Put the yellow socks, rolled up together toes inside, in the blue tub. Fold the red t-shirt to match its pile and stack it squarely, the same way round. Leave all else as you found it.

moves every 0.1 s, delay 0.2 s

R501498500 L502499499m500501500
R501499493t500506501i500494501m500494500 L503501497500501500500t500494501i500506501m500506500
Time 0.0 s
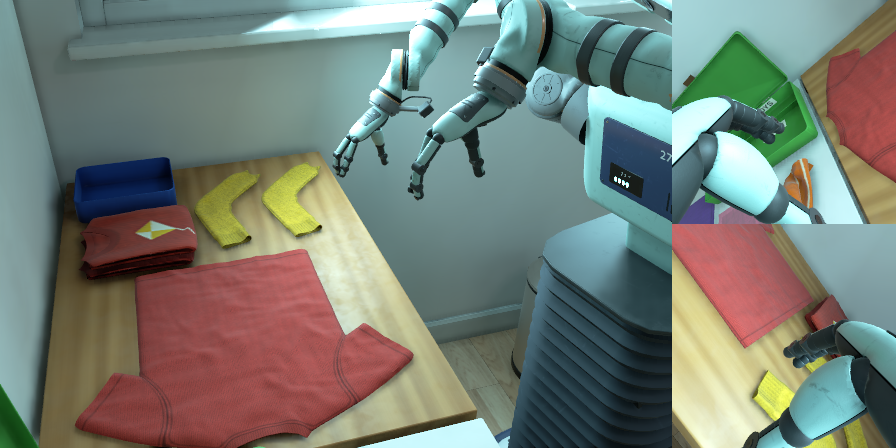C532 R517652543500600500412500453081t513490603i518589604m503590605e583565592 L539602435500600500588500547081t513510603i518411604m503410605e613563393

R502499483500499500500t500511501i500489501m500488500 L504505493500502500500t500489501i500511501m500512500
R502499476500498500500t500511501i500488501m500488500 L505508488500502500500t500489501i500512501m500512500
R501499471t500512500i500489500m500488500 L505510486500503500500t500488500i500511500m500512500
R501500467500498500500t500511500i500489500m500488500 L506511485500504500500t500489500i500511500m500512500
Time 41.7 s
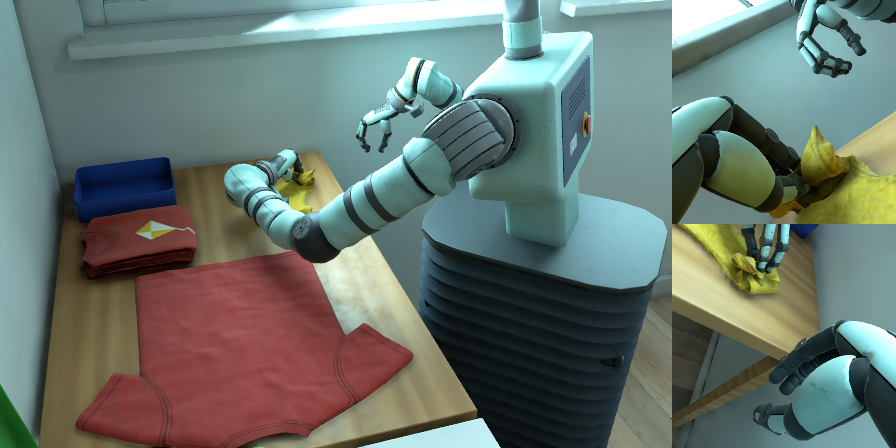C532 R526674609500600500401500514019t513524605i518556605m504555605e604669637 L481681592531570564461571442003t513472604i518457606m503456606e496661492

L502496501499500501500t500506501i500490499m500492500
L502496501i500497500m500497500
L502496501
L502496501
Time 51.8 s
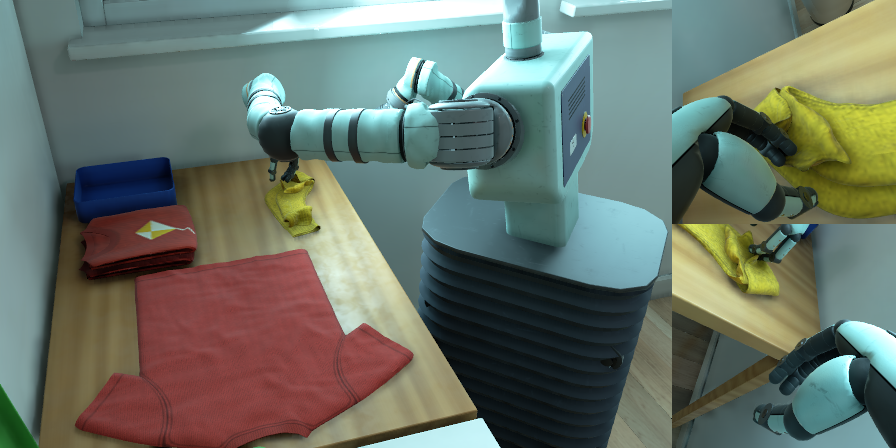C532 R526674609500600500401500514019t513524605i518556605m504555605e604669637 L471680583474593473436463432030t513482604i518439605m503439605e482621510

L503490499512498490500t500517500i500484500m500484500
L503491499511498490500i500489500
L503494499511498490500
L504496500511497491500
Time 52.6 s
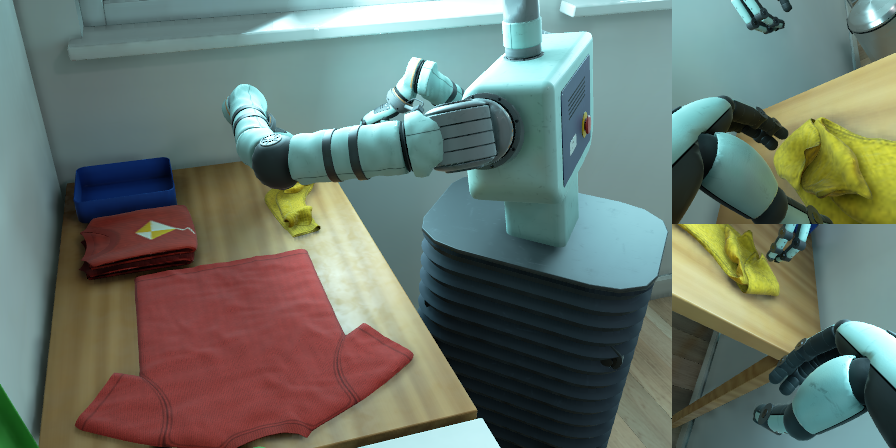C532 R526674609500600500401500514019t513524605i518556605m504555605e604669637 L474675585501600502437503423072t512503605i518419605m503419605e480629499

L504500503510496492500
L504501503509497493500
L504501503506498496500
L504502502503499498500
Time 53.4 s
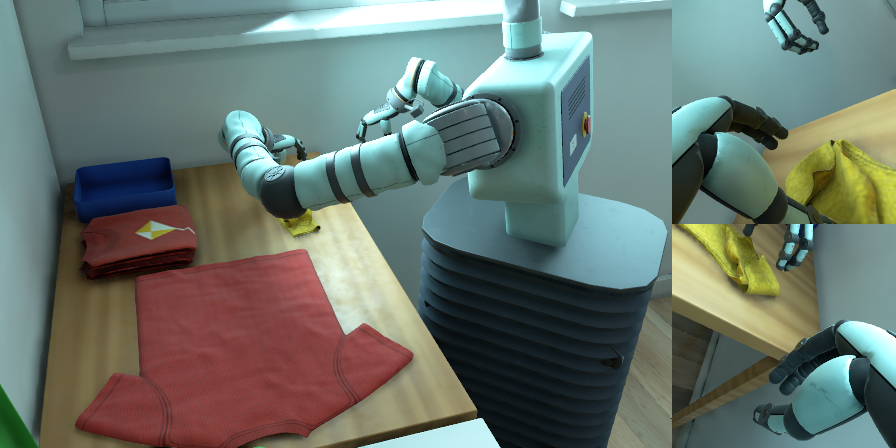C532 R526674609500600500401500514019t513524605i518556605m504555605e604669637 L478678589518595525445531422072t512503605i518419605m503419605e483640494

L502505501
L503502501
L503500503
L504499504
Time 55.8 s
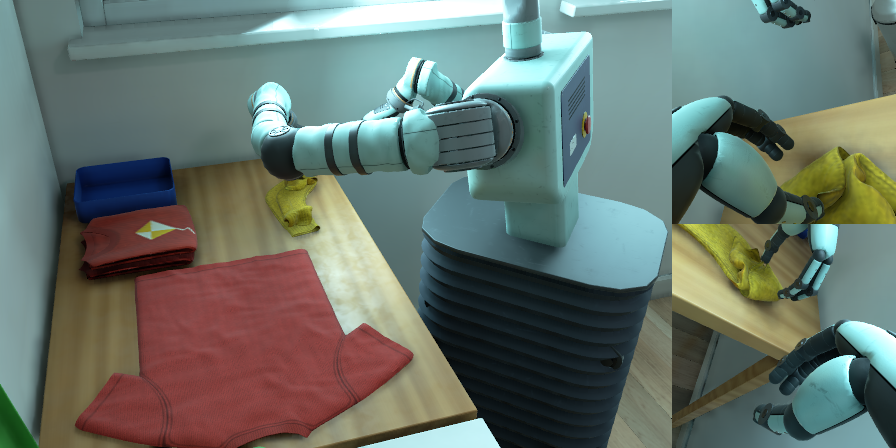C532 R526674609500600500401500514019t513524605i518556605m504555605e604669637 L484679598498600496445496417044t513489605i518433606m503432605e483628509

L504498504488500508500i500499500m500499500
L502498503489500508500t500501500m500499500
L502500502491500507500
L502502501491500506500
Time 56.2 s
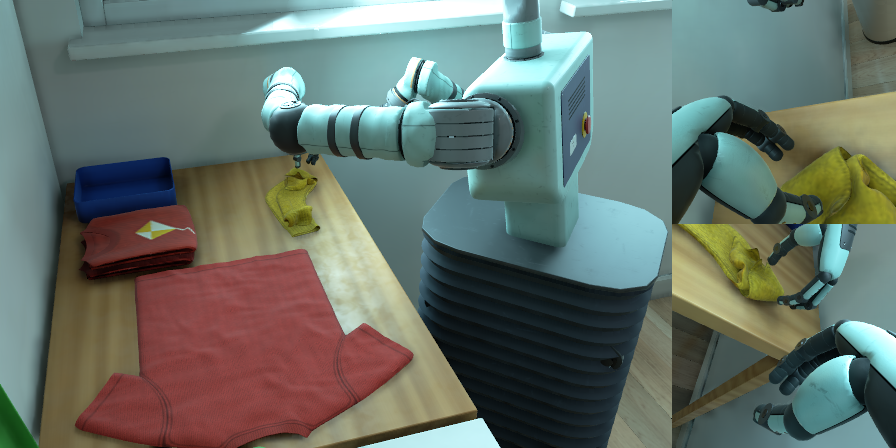C532 R526674609500600500401500514019t513524605i518556605m504555605e604669637 L485678600485596477447473420044t513489604i518433606m503432605e486621519

L502504501492500506500
L502506501493500505500
L502508500493500505500
L502507499494500504500
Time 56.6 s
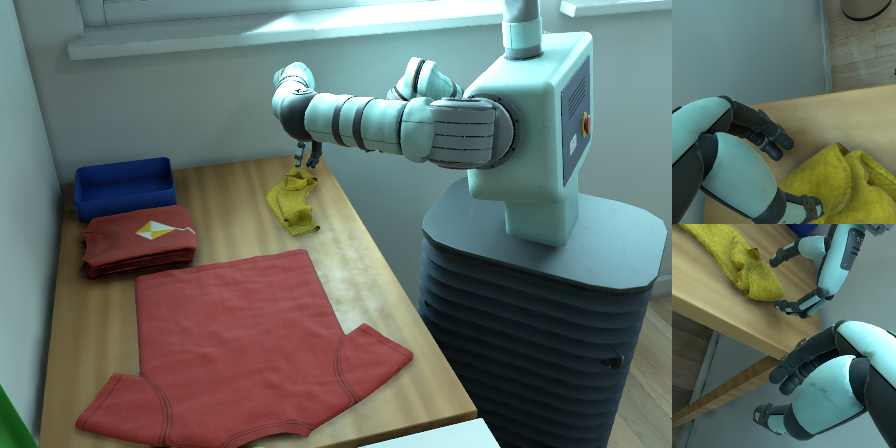C532 R526674609500600500401500514019t513524605i518556605m504555605e604669637 L485680600477591465450458424044t513489605i518432606m503432605e490619527

L501504499497500503500
hold
L500498498500500500500
hold
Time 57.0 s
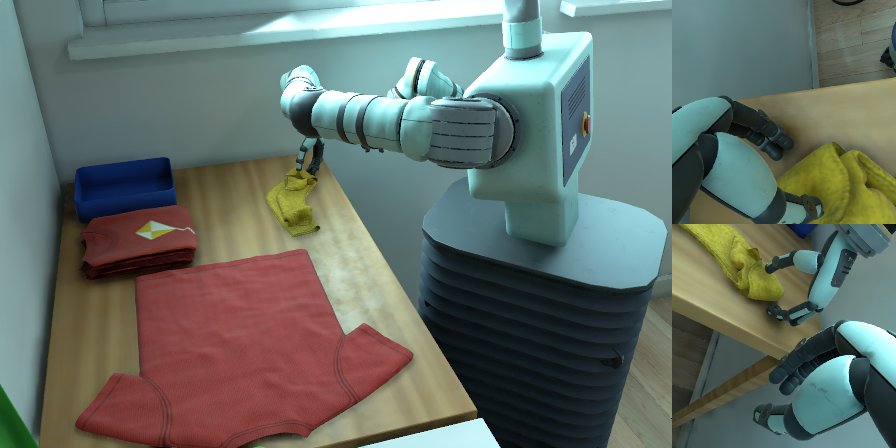C532 R526674609500600500401500514019t513524605i518556605m504555605e604669637 L485683601472587458453450428044t513489605i518432606m503432605e494619532

L501498499
Lt500497500i500503500m500503500
L500499497498500502500t500495500i500505500m500505500
L498499495496500503500t500495500i500505500m500505500
L498499494495500504500t500495500i500506500m500505500
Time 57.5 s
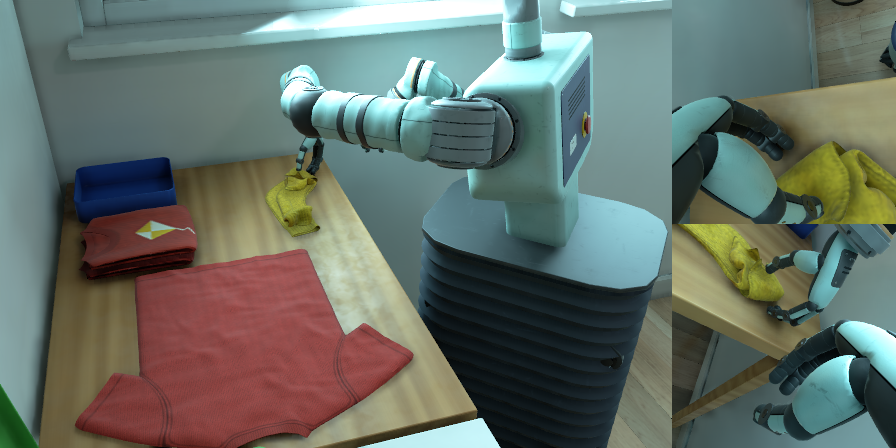C532 R526674609500600500401500514019t513524605i518556605m504555605e604669637 L485683601473587458453450428043t513489605i518433606m503433605e494619533

L498500494495500504500t500496500i500506500m500505500
L498500495495500503500t500496500i500506500m500505500
L498500495495500503500t500496500i500506500m500505500
L498500495495500503500t500495500i500506500m500505500
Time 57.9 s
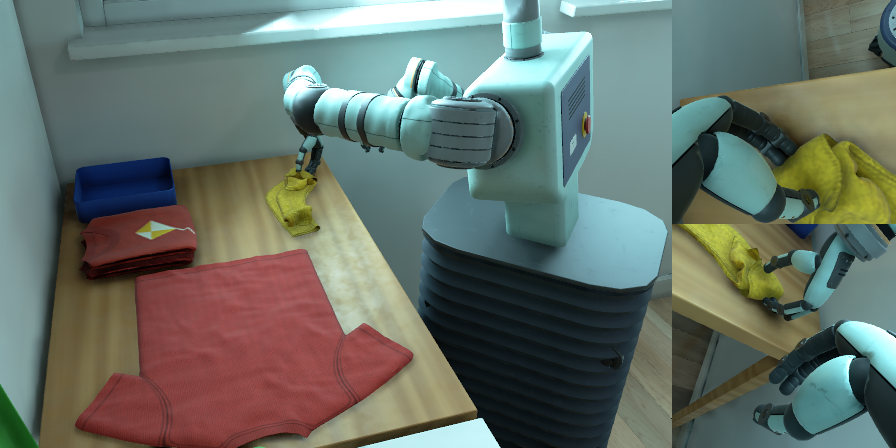C532 R526674609500600500401500514019t513524605i518556605m504555605e604669637 L484684599468582452455443431031t513483605i518440606m503439605e496619534

L499500495495500503500t500495500i500506500m500505500
L499500496496500504500t500495500i500506500m500505500
L499500496496500503500t500495500i500507500m500505500
L499500495497500502500t500495500i500507500m500505500
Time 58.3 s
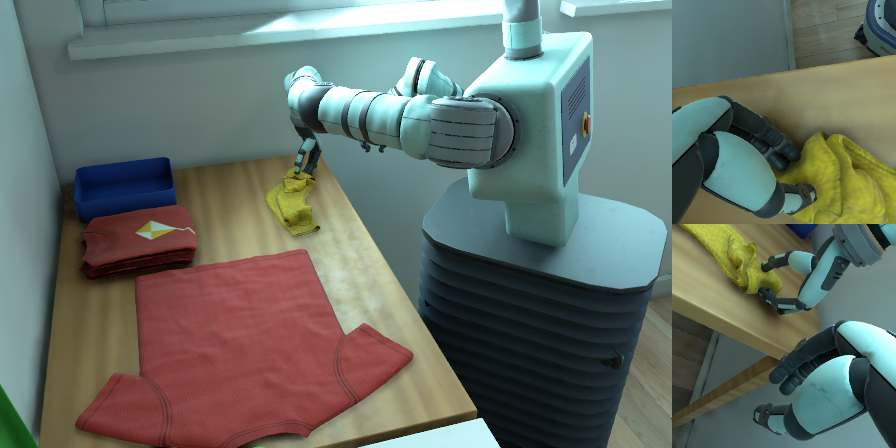C532 R526674609500600500401500514019t513524605i518556605m504555605e604669637 L483684597464576445458435437018t513478605i518448606m504446605e499619538

L500500496498500502500t500495500i500507500m500505500
L500500497t500495500i500507499m500505500
Lt500494500i500507498m500505500
L500500498t500494500i500506498m500505500
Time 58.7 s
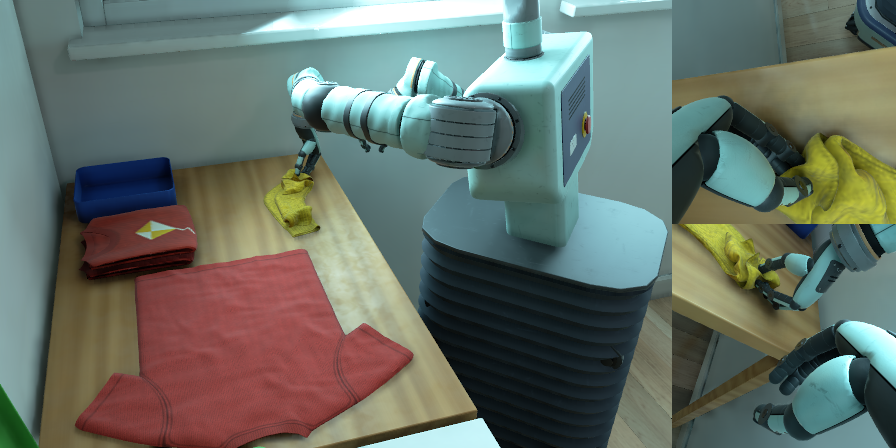C532 R526674609500600500401500514019t513524605i518556605m504555605e604669637 L482685596462572442461431440007t513472605i518455606m504452605e500619539

Lt500492499m500506499
Lt500496499m500506500
L500499498i499501500m500506500
Lt500490498i499504499m500502499
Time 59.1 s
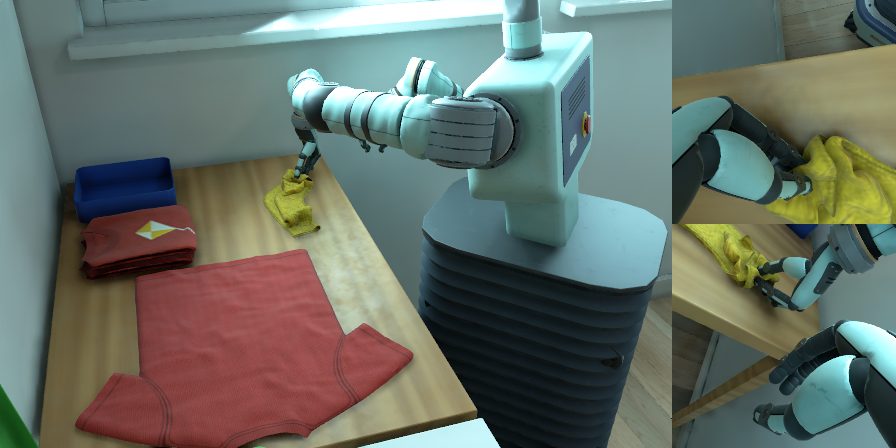C532 R526674609500600500401500514019t513524605i518556605m504555605e604669637 L482686596462572442461431440002t513471606i519458606m503456606e500620539

Lt501484495i498508497m500503497
Lt501479493i498511495m501504496
Lt501479493i498512495
Lm501506497
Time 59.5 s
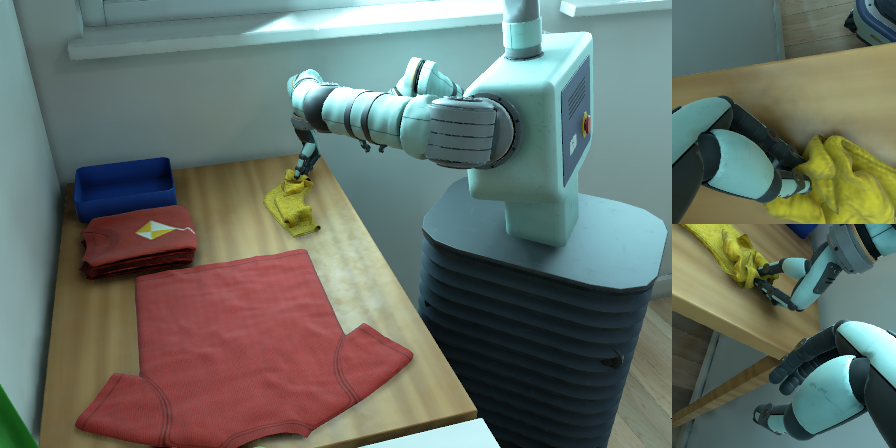C532 R526674609500600500401500514019t513524605i518556605m504555605e604669637 L482686596462572442461431440000t513470606i517457606m503457606e500620539

hold
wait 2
L500495497506500496500e489495490
L499491496512500492500
L498489494514499490500
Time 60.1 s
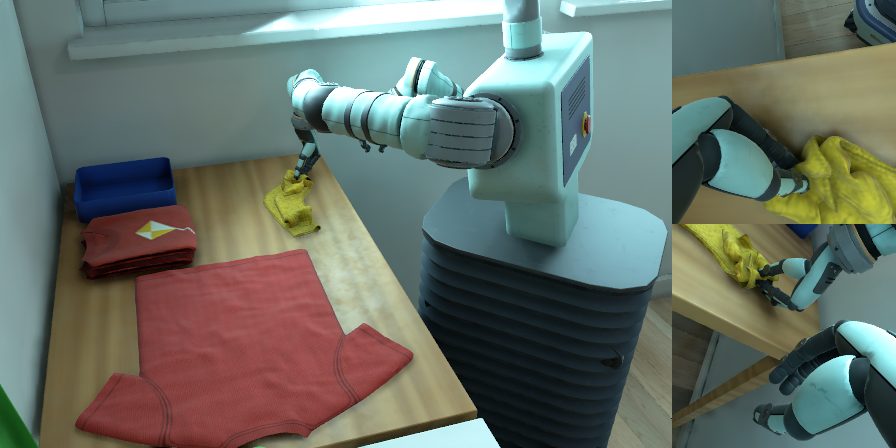C532 R526674609500600500401500514019t513524605i518556605m504555605e604669637 L482686596462572442461431440000t512469606i514456606m504457606e500620539

L498490494514499490500
L498491494514499491500
L497492494514499491500
L497493494514499491500
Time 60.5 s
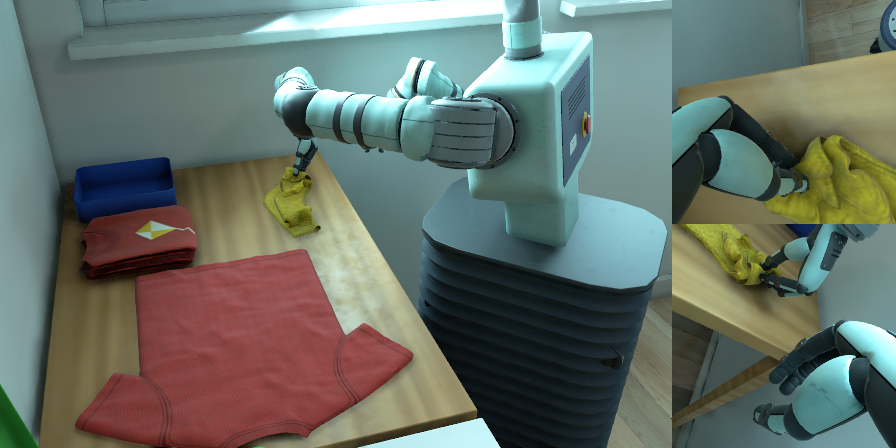C532 R526674609500600500401500514019t513524605i518556605m504555605e604669637 L481683595472586457453449428000t512469606i514456606m504457606e490618527

L497493493514499491500
L497494493513498491500
L497495493513498491500
L497495492513499492500
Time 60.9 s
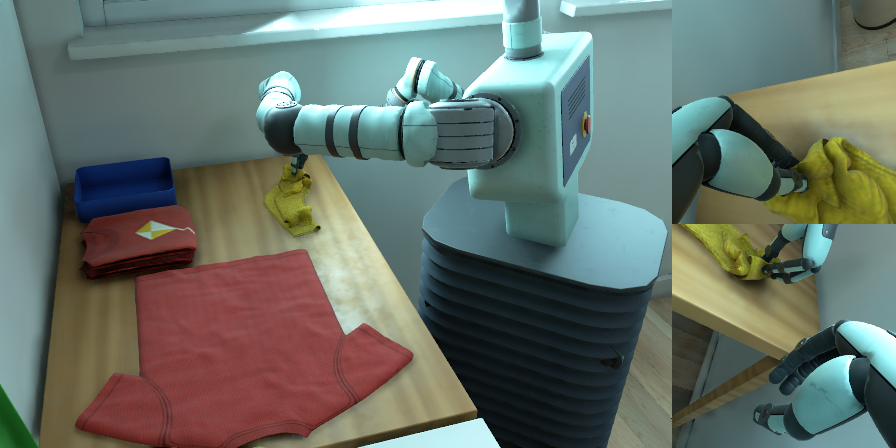C532 R526674609500600500401500514019t513524605i518556605m504555605e604669637 L480680593485596477449472418000t512469606i514456606m504457606e483621514

L497495492514498492500
L497495492514498492500
L496496492513498492500
L496497492513498492500e501515480
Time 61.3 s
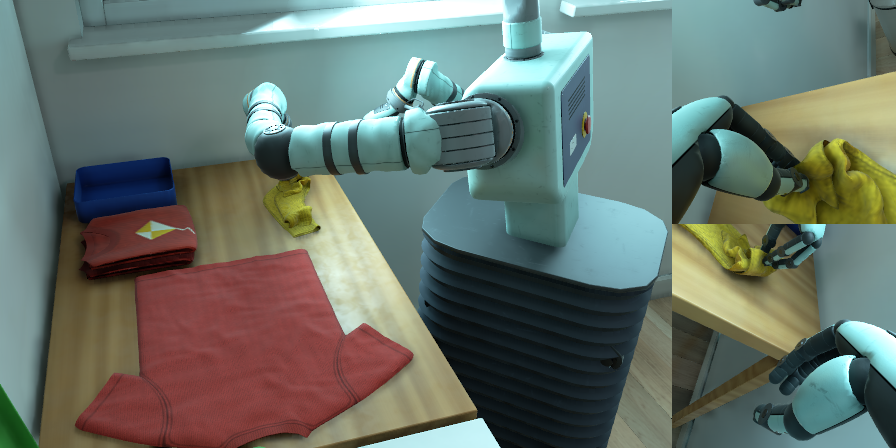C532 R526674609500600500401500514019t513524605i518556605m504555605e604669637 L479679591497600497450496414000t512469606i514456606m504457606e481627502

L497498492512498493500
L499498494507499496500
hold
L501499500
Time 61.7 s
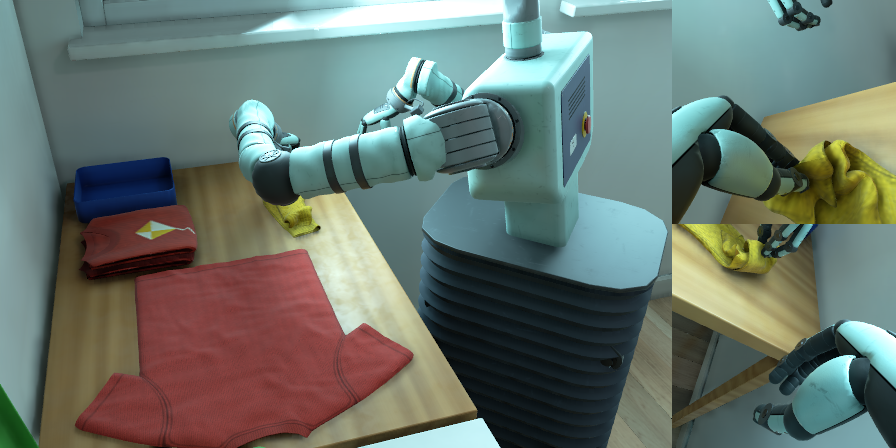C532 R526674609500600500401500514019t513524605i518556605m504555605e604669637 L478677588508598516453518414000t512469606i514456606m504457606e481633493

L501499500500500500500
hold
L501498499501500499500
L500495497506499497500
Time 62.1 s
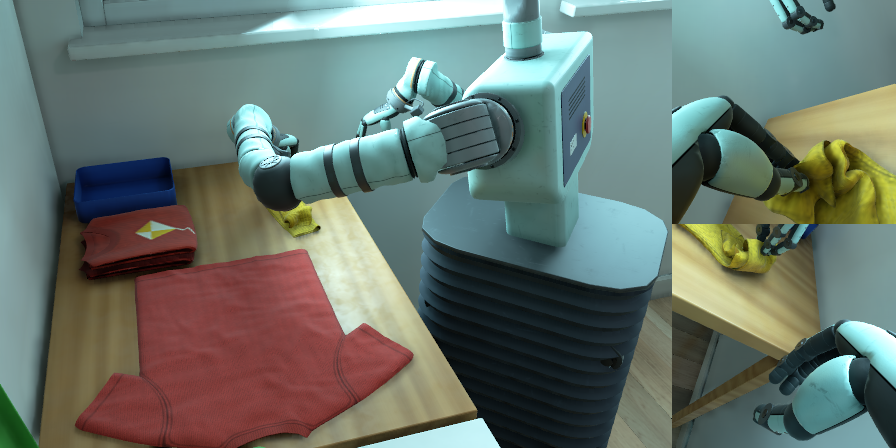C532 R526674609500600500401500514019t513524605i518556605m504555605e604669637 L477678588510598518453521414000t512469606i514456606m504457606e481634492

L498492495511498495500
L497491493512497494500
L497492492512497494500
L497494492512497494500
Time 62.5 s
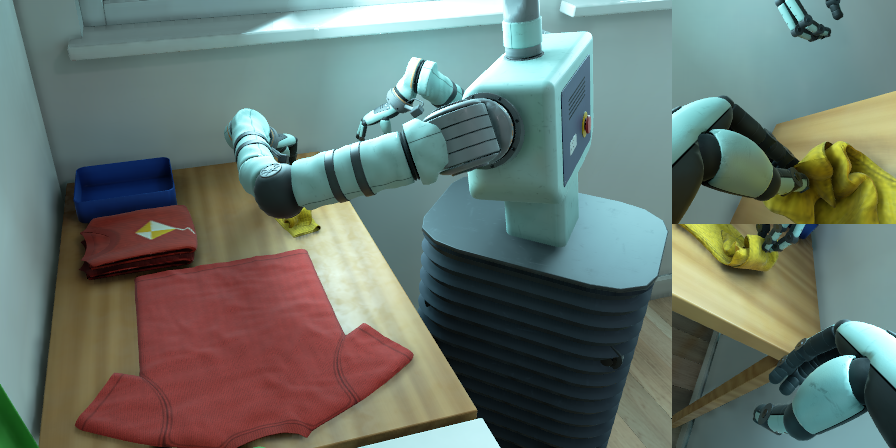C532 R526674609500600500401500514019t513524605i518556605m504555605e604669637 L477676587513595527456530415000t512469606i514456606m504457606e482637488

L497497491512496494500
L496499490512495494500
L496501489513494495500
L496503487513493495500
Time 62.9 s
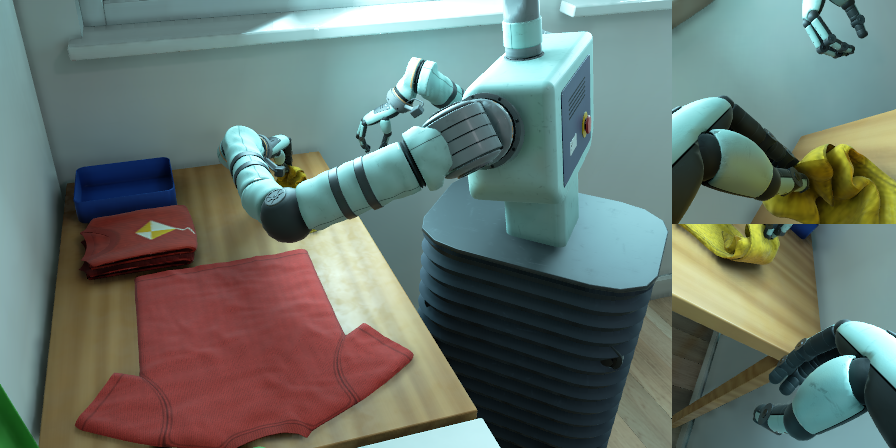C532 R526674609500600500401500514019t513524605i518556605m504555605e604669637 L476674585520588544464548420000t512469606i514456606m504457606e485645481

L495503487512492495500
L496504488510493497500
L497504490508494498500
L499505492506495498500
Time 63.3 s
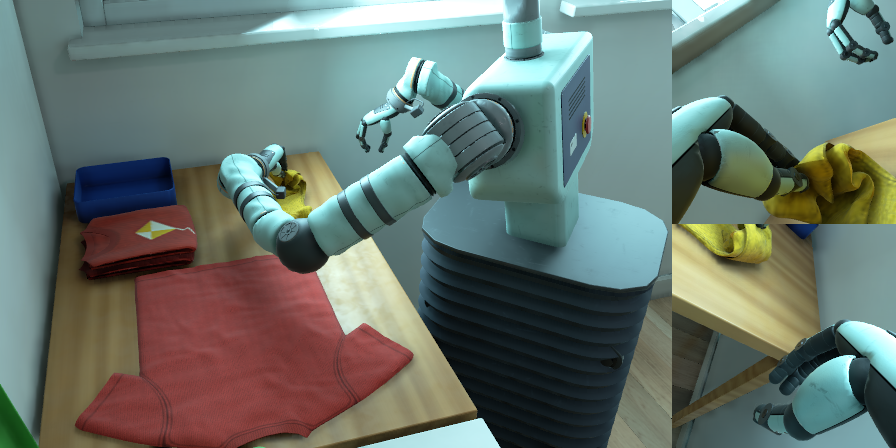C532 R526674609500600500401500514019t513524605i518556605m504555605e604669637 L473675579520575563478567429000t512468606i514456606m504457606e494657472

L500507494504496499500
L501508496502498500500
L501508497501499500500
L501504498501499500500
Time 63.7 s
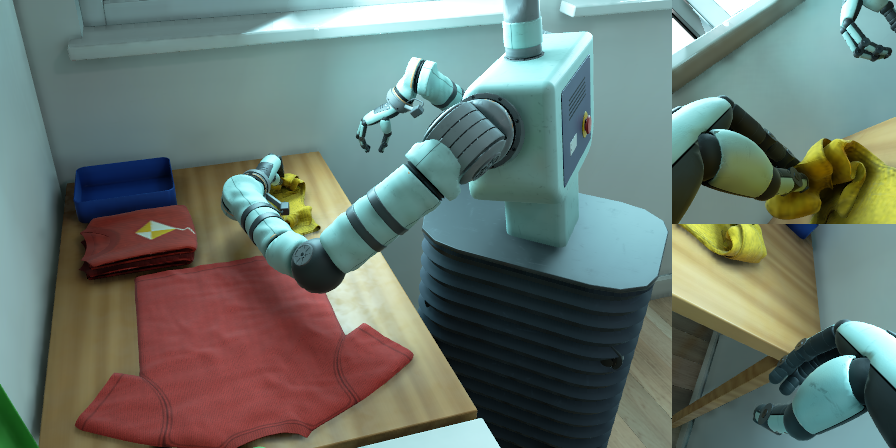C532 R526674609500600500401500514019t513524605i518556605m504555605e604669637 L472677577517569570483572433000t512468606i514456606m504457606e498661470

L501501499
hold
hold
hold
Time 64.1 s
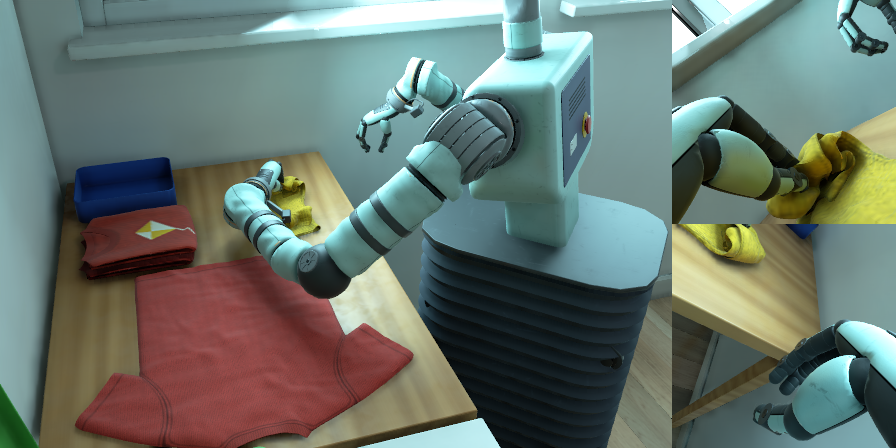C532 R526674609500600500401500514019t513524605i518556605m504555605e604669637 L472680576516568571484573434000t512468606i514456606m504457606e500663470

hold
L501498500
L501498501e497497501
hold
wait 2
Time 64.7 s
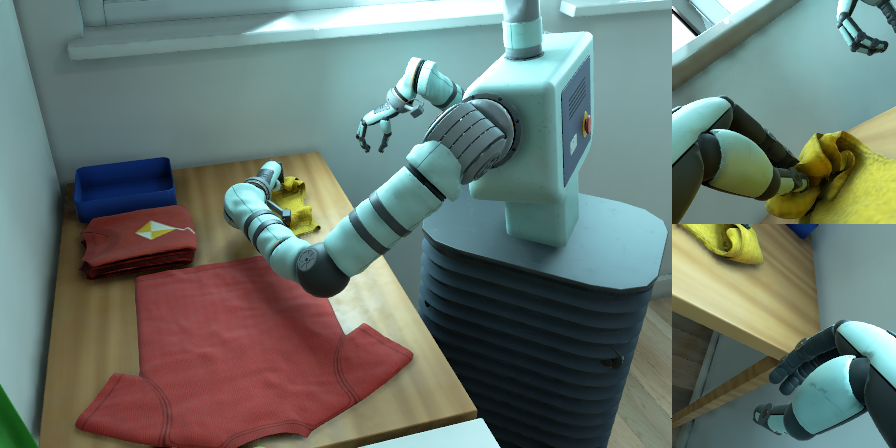C532 R526674609500600500401500514019t513524605i518556605m504555605e604669637 L472680576516568571484573434000t512468606i514456606m504457606e499662470

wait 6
L500500498497500500500t502486495i503510497m500503498
L500501497494500501500t501502499i503497500m499490500
L499501496493500502500t501519499i502478500m499478500
L499501496492500502500t500523499i501475499m500476499
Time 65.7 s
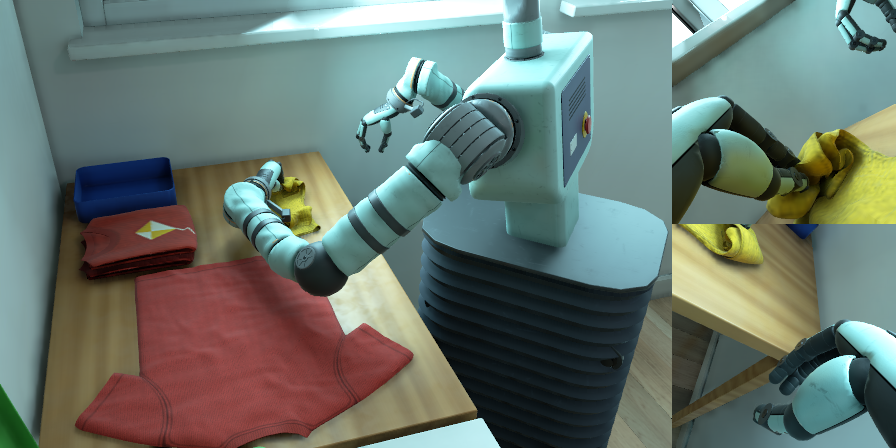C532 R526674609500600500401500514019t513524605i518556605m504555605e604669637 L472681576516570569484571431000t512468606i516456606m504456606e498662470

L499501496491500502500t500522499i501477499
L499500496491500503500t500511499m500490499
L499500495490500503500i500496500
L499499495490500503500m500498500
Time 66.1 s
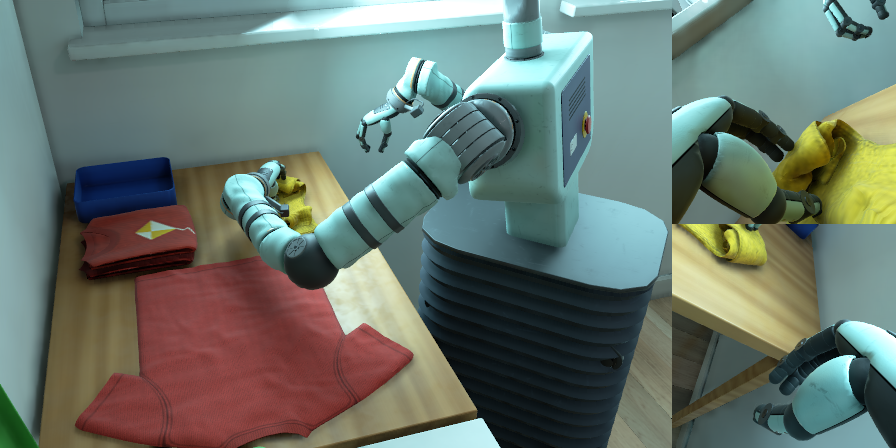C532 R526674609500600500401500514019t513524605i518556605m504555605e604669637 L471682574514579560482561423045t512490605i518431606m503432605e494657468

L500499495489501503500t500502500
L500499495488501502500
L500498494487500503500
L500498494488500503500
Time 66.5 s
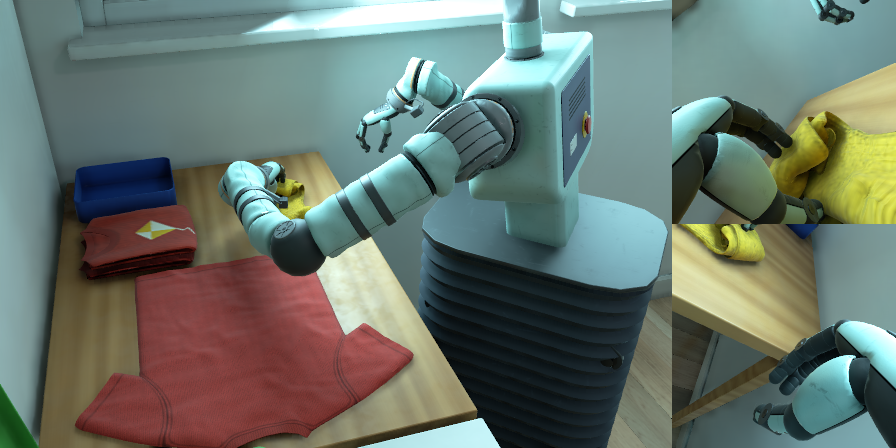C532 R526674609500600500401500514019t513524605i518556605m504555605e604669637 L470683571511588546479547414050t512492604i517429606m503429605e489649466

L500498496493500502500
Lt500499500
hold
hold
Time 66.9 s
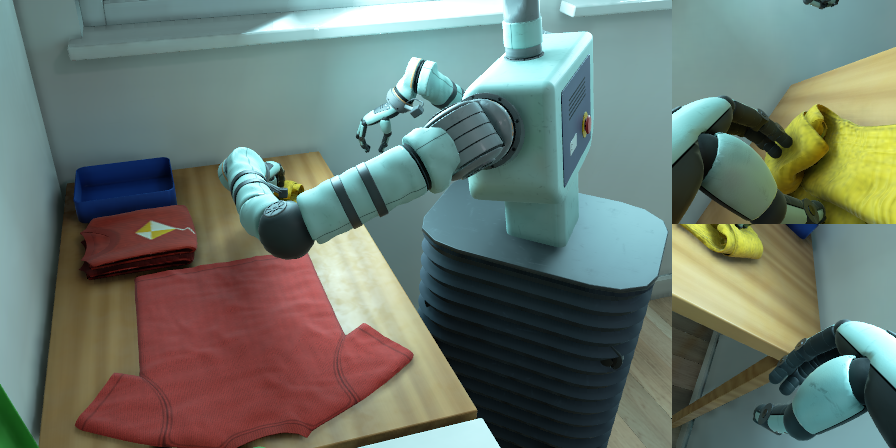C532 R526674609500600500401500514019t513524605i518556605m504555605e604669637 L470683569508594534478535409051t512493604i517429606m503429605e485641466

hold
L501493500496500501500
L502487500493500502500
L502485501491500502500
L502487502490500502500
L502489502490500503500e490478513
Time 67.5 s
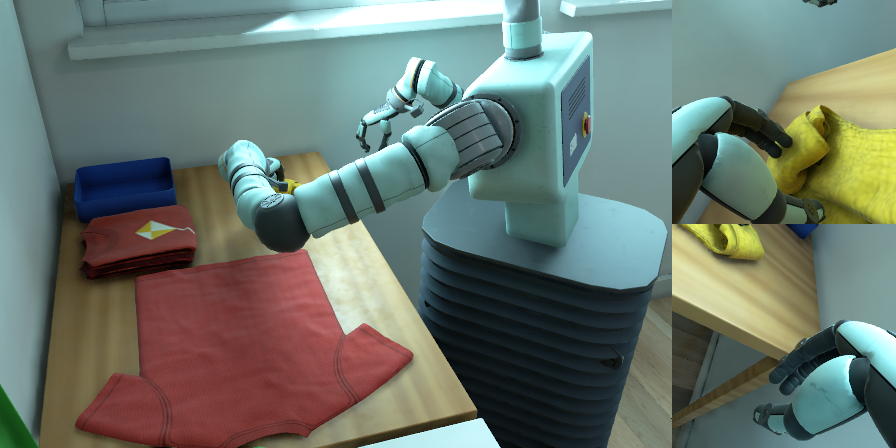C532 R526674609500600500401500514019t513524605i518556605m504555605e604669637 L470681569506596529478529407050t512492604i517429606m503429605e483637467

L503491504489500503500
L504492507488500503500
L504492510487500503500
L505493512486500503500
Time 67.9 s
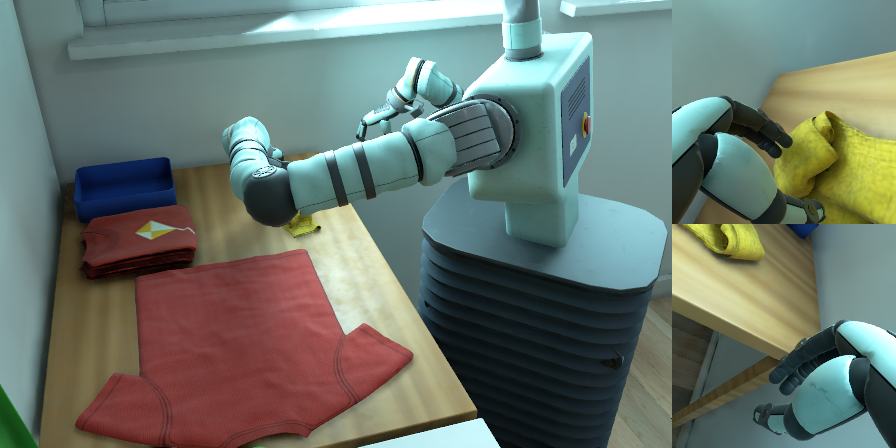C532 R526674609500600500401500514019t513524605i518556605m504555605e604669637 L470676570502599511477511403050t512492604i517429606m503429605e479625474

L506494514485500504500
L507494517484500504500
L507495519483500504500
L507496520483500505500
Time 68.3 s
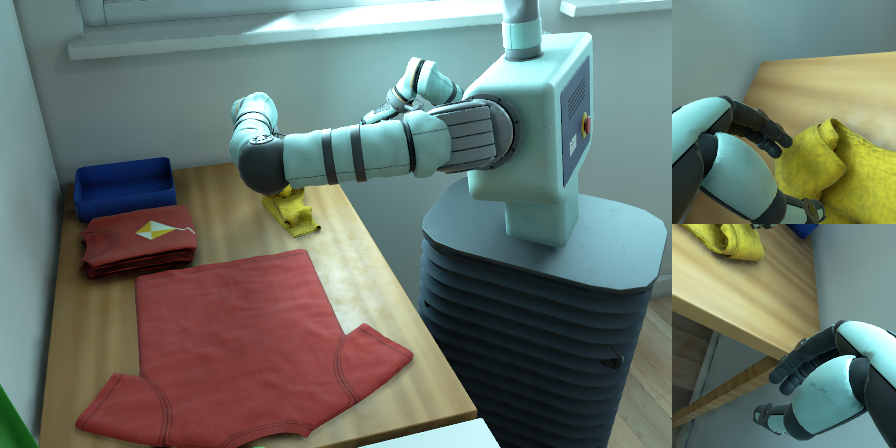C532 R526674609500600500401500514019t513524605i518556605m504555605e604669637 L472674574498600492477492403050t512492604i517429606m503429605e477620484

L507497520484500505500
L506497512490500503500
L503498503
hold
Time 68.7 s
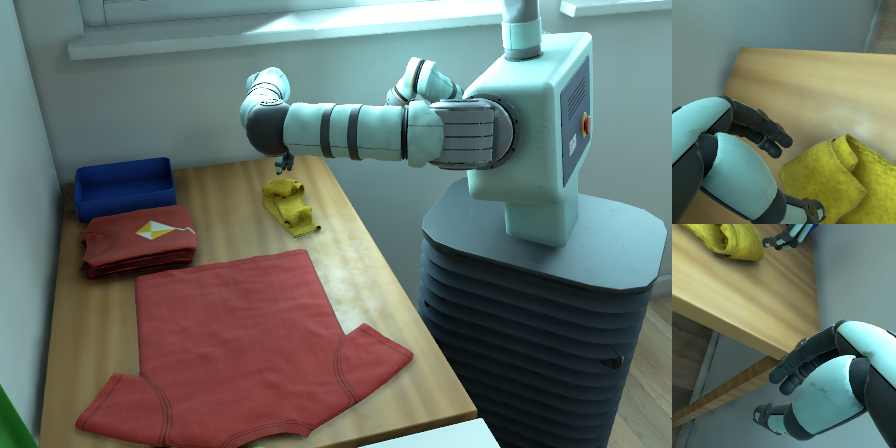C532 R526674609500600500401500514019t513524605i518556605m504555605e604669637 L474673583492593465479464409050t512492604i517429606m503429605e479612507

L500499498500500500500
hold
hold
hold
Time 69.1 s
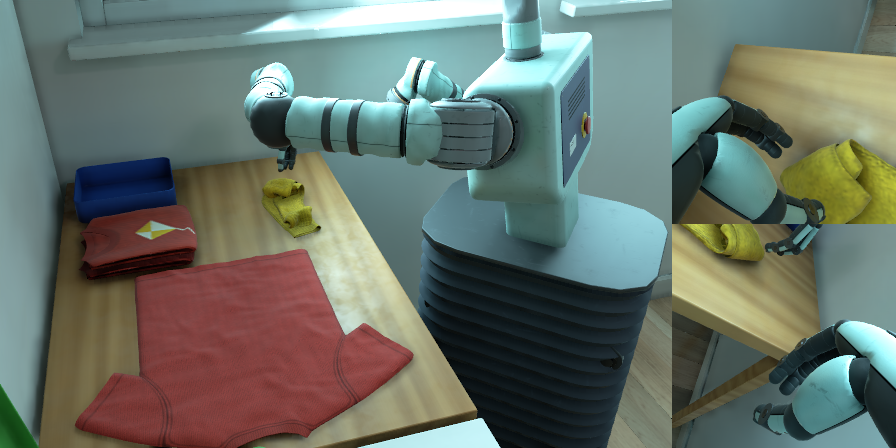C532 R526674609500600500401500514019t513524605i518556605m504555605e604669637 L474673583491593463479462410050t512492604i517429606m503429605e480612507

hold
hold
L501499498
hold
hold
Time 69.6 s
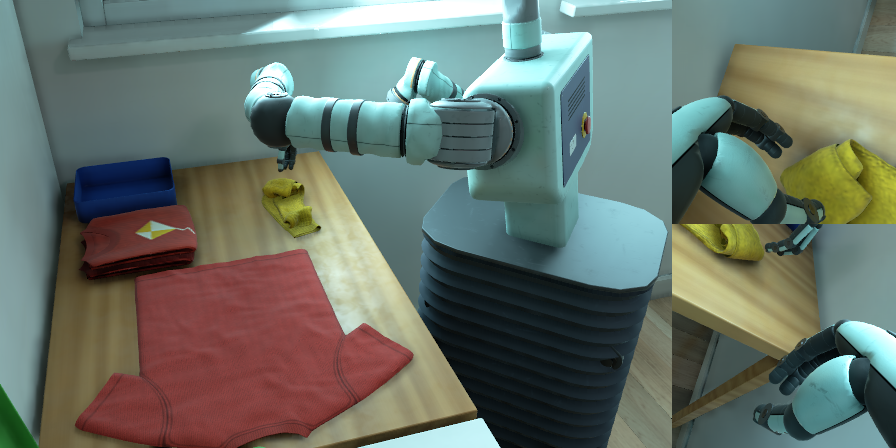C532 R526674609500600500401500514019t513524605i518556605m504555605e604669637 L474673584491593463479462410050t512492604i517429606m503429605e480612507

hold
L500504500497503501500
L500510501494506502500
L500514502492508502500
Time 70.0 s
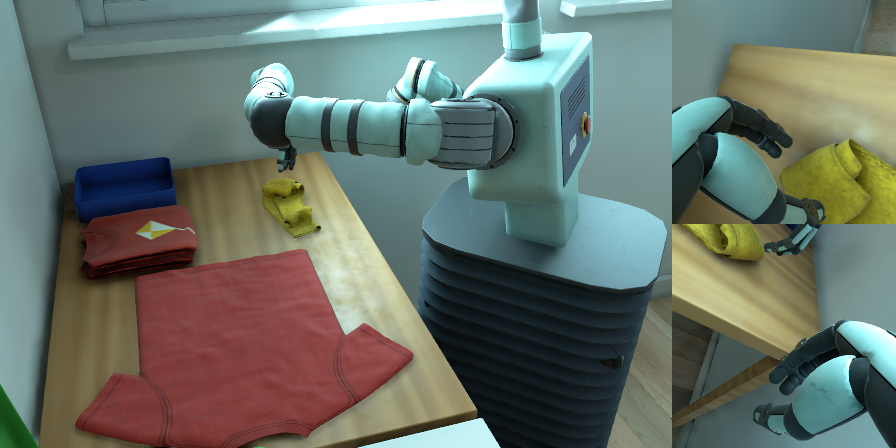C532 R526674609500600500401500514019t513524605i518556605m504555605e604669637 L474674583490592462478461411050t512492604i517429606m503429605e480613508

L501515502491509503500
L501513502492508504500
L500510501493507503500
L500505500
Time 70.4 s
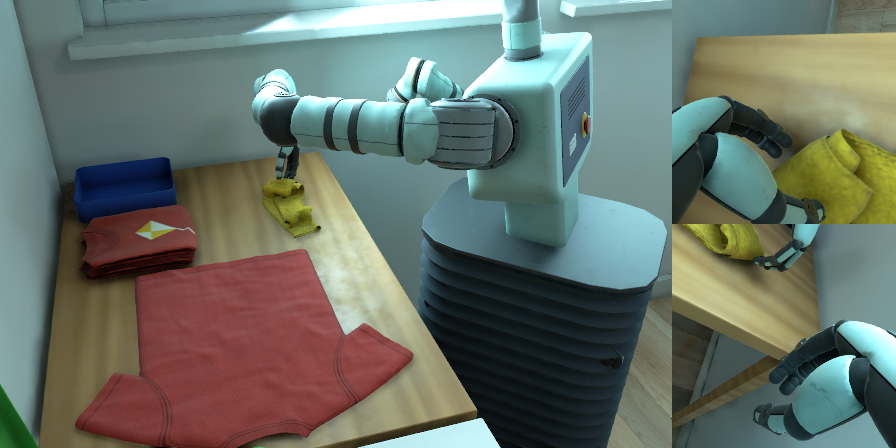C532 R526674609500600500401500514019t513524605i518556605m504555605e604669637 L474680584483587453470450419050t512492604i517429606m503429605e483615515

L501501499499501501500
hold
hold
L500499497498500501500t500496500i500501500m500503500
